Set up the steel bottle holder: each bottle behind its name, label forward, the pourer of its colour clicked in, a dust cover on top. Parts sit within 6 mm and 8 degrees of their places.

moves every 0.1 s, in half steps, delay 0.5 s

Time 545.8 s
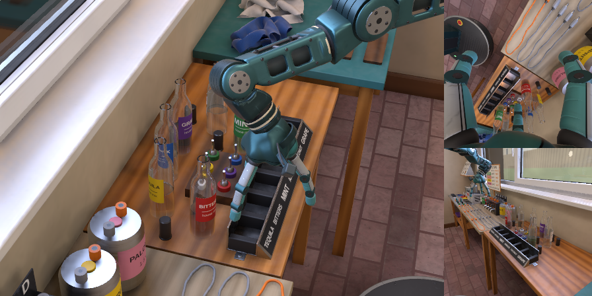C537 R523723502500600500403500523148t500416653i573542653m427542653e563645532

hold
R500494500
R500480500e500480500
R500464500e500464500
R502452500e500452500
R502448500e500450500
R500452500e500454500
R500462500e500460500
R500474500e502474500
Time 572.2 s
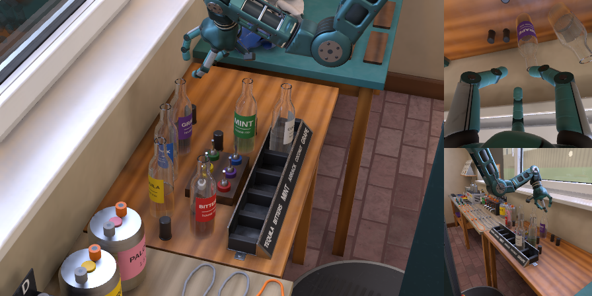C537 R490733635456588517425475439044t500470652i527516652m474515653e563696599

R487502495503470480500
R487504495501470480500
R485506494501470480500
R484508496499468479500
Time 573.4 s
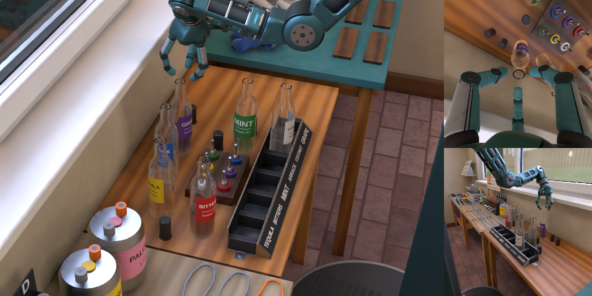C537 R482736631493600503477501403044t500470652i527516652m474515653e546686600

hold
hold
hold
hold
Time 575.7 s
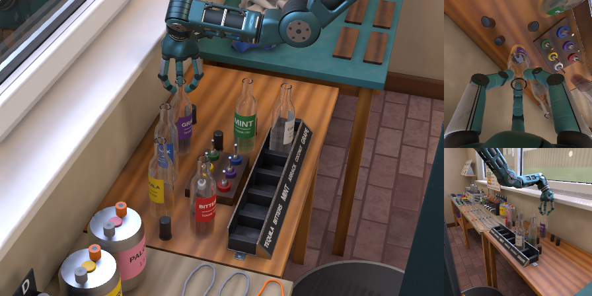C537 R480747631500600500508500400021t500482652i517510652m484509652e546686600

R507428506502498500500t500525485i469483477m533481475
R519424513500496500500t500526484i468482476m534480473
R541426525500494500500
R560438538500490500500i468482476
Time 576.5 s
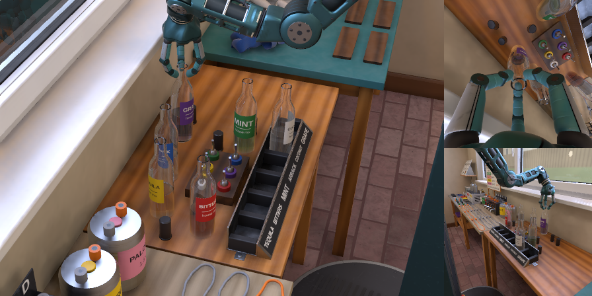C537 R483732633500600500511500401021t500482652i517510652m484509652e550688601

R600496536500496500500
R603500524500494500500
R605504508500492498500
R607506494500494498500i467483476
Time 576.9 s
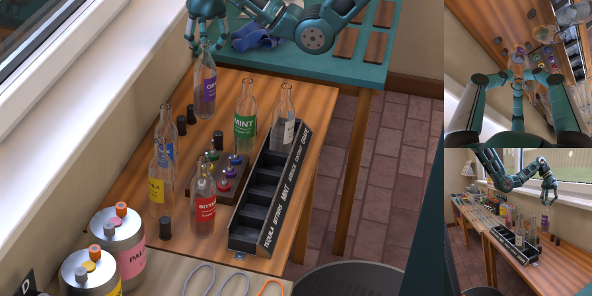C537 R503723645499600500518500402021t500482652i517510652m484509652e562695605

R605506483500496498500i467483476
R601506478500496500500i467483476
R582504478i467483476
R560502482i467483476
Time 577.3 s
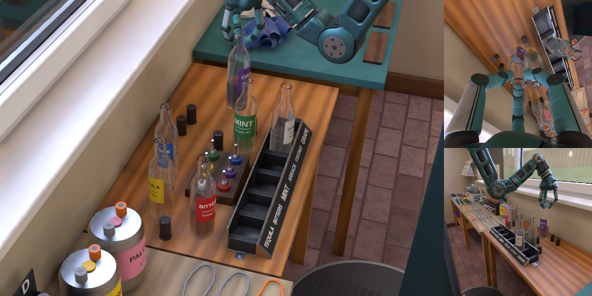C537 R523723651499600500521500402021t500482652i517510652m484509652e578701603

R529502491499500498500i467483476
R509500498i467483476
Ri467483476
Ri467483476
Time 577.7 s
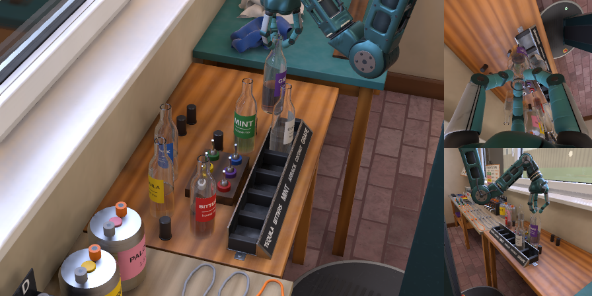C537 R546725647499600500525501403021t500482652i517510652m484509652e594704593

Ri467483476
Ri467483476
Ri467483476
Ri467483476
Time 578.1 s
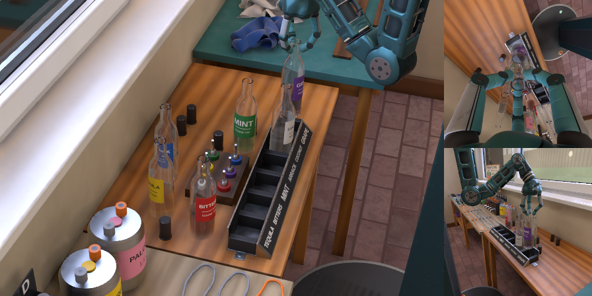C537 R552725645500600500525500403021t500482652i517510652m484509652e597704591

Ri467483476
Ri467483476
R500500500i467483476
R498514501i467483476
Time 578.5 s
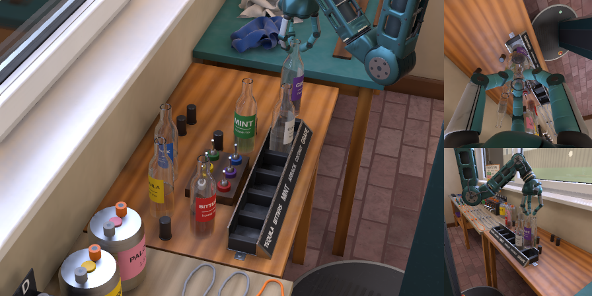C537 R552725645500600500525500403021t500482652i517510652m484509652e597704591

R498532501i467484476
R498554501i467484476
R500568500i467484476
R500564498i467484476
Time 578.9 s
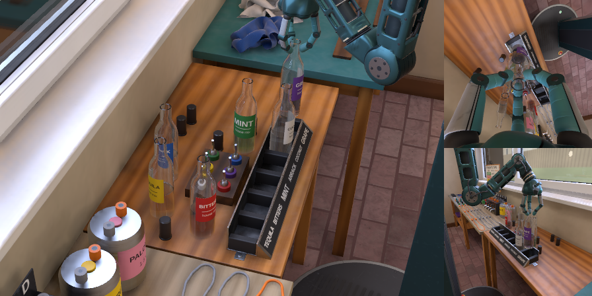C537 R551726645500600500525500403021t500482652i517510652m484509652e597704591

R500550498i467484476
R500534500i467484476
R502524500i467484476
Ri467484476
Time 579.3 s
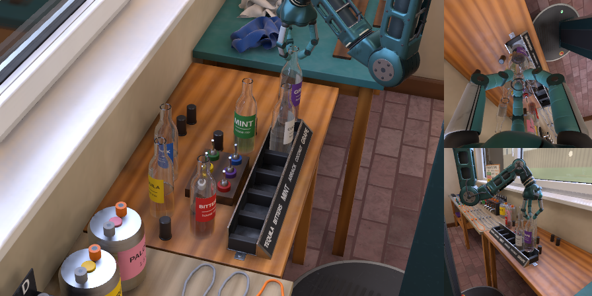C537 R551737646500600499525499403021t500482652i517510652m484509652e600704588

R500504498i467484476
Ri467484476
Ri467484476
R500506500t500520489i473487484m527485482
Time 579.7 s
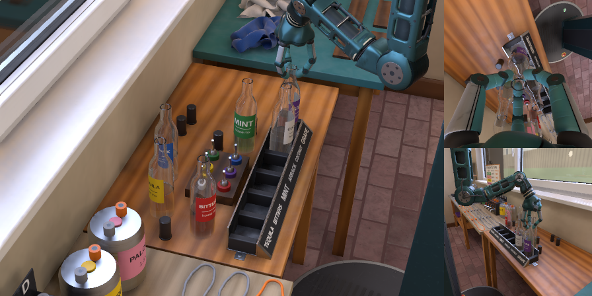C537 R551746646500600500525500403021t500482652i517510652m484509652e603704586

Rt500507497i490495496m510494496
R500504498t500499500i500500501m500500501
Rt500499500i501501500m499501500
R500504500t500499500i501501500
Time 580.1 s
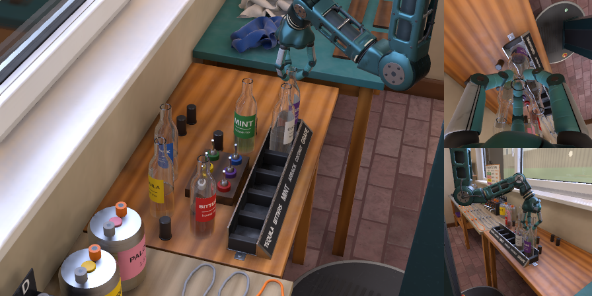C537 R551746646500600500525500403021t500482652i517510652m484509652e603704586

Rt500498499i501501499m499501499
Rt500494500i504503500m495503500
Rt500490500i508505500m491505500
hold
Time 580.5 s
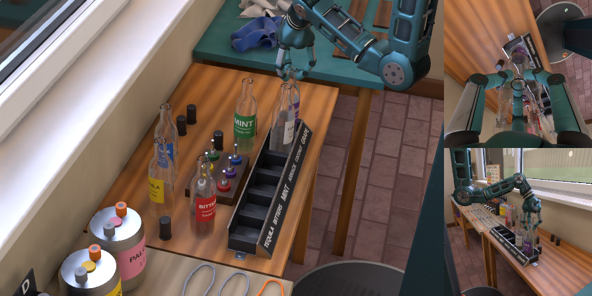C537 R551746646500600500525500403025t500480652i519511653m482510653e603704586

Ri504502500m495503500
Rm499501500
R500496500
R500474500
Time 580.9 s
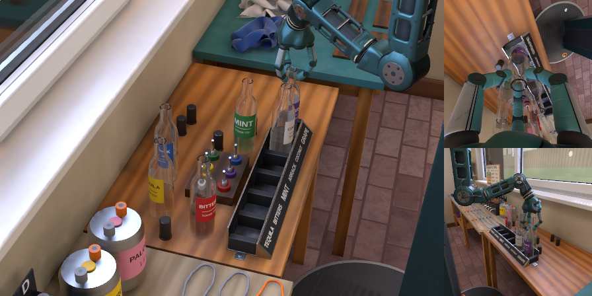C537 R551746646500600500525500403031t500476652i521512652m480512652e603704586

R498450500
R491436496500504500500
R484436492500510500500
R470450488500518500500
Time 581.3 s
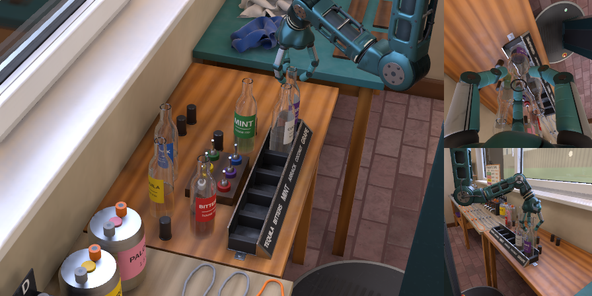C537 R551746646500600500525500403045t500470652i527515652m473515652e603704586

R457470481498526500500
R443490473498532500500
R433506471500534498500
R426522467500534498500
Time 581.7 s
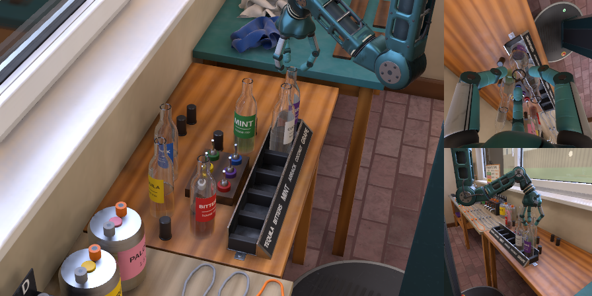C537 R549733645499600500521500402044t500470652i527515652m474515652e599704589

R421534463498532500500
R434534469498526501500
R452526477500520502500
R476514490
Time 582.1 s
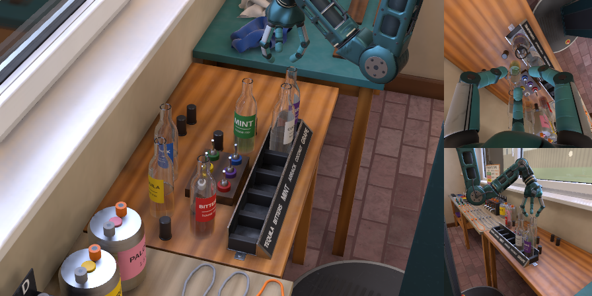C537 R537730639500600500499500400044t500470652i527515652m474515652e589704595

R493504496500502500500
R500500500
hold
hold
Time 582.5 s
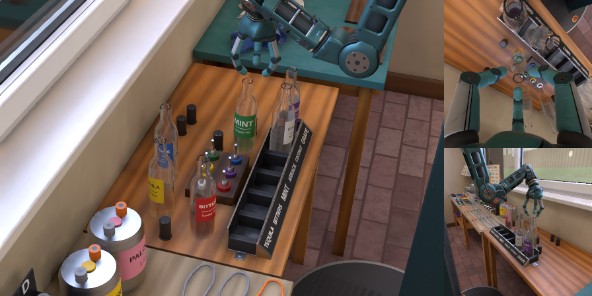C537 R523737633500600500478500402044t500470652i527515652m474515652e578702596

hold
hold
R502520500t500504500i496498500m504498500
R503538503
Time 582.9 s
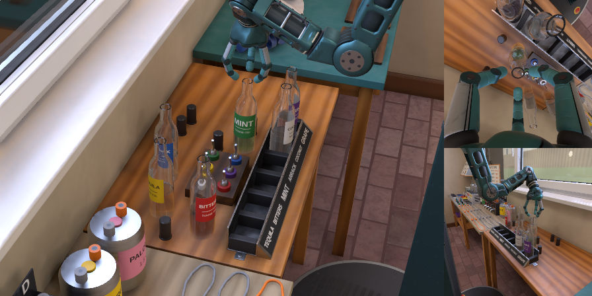C537 R522738632500600500477500403044t500470652i527515652m474515652e578701596

R501542502i496498500m504498500
R500538500t500504500i496498500m504498500
R500524500i496498500m504498500
Rt500504500i496498500m504498500
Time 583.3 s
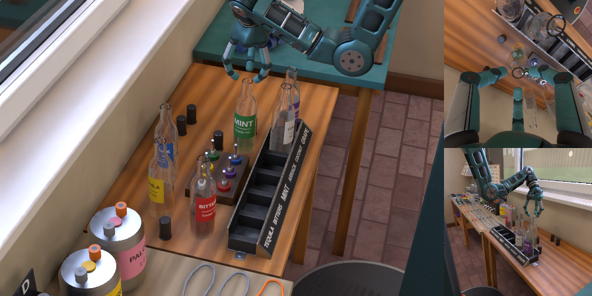C537 R522738632500600500477500403044t500470652i527515652m474515652e578702596

Rt500504500i496498500m504498500
Ri496498500m504498500
Rt500504501i496497500m502499500
Rt500504501i500500499m500500499
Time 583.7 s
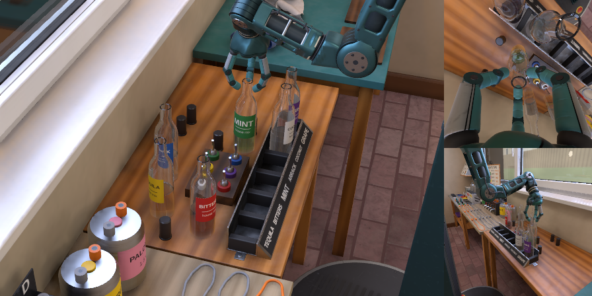C537 R522747633500600500477500403032t500475652i521512652m479512652e580702596

Rt500504500i500500499m500500499
Rt500504498i492496497m508496497
Rt500514493i478488489m521488489
Rt500524486i467481478m532482478
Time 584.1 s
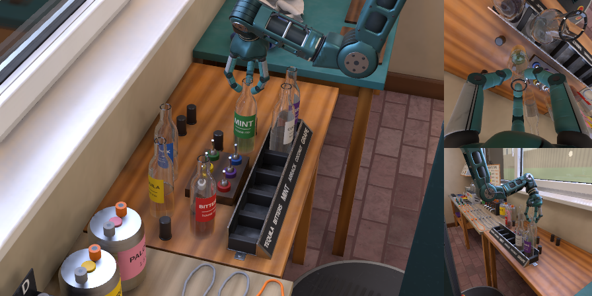C537 R522747633500600500477500403026t500479652i519511653m482511653e580702596

Rt500527484i465480474m535480474
hold
R500494500t500525484
R500472500
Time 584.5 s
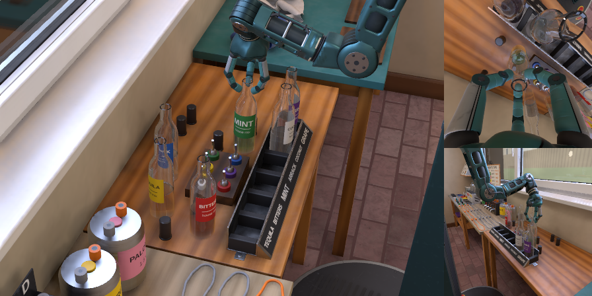C537 R522747633500600500477500403023t500482652i518510652m482510652e580702596

R500446500
R501430496500494500500
R502424490500486500500
R504434483500476500500
